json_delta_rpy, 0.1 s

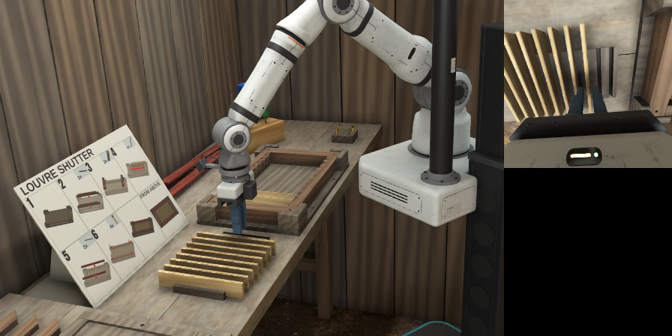R 149 569 70, 0 0 -100, 57 -82 0, 16. Base. Camera -1087 1289 769, 79 -49 -36, -55 -83 -7

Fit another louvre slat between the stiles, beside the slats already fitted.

{"arm": {"position": {"x": 0.0, "y": -0.1, "z": -7.4}}}
